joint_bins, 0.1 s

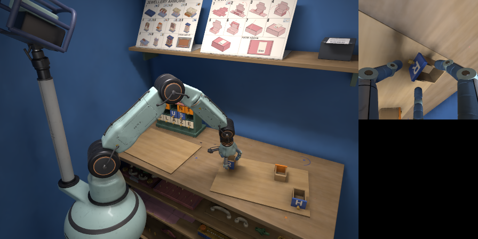R joints 36 42 93 31 31 -72, 510 -307 69, 30 5 -95, 93 18 31, 71, tips 0 -43 147, 38 22 147, -38 22 146. Torso joints 307. Base. Camera -456 -703 871, 72 52 -47, 56 -83 -6

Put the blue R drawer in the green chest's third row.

128 130 128 130 126 125 127 128 128 128 128 128 128 128 128 128 128 128 128 128
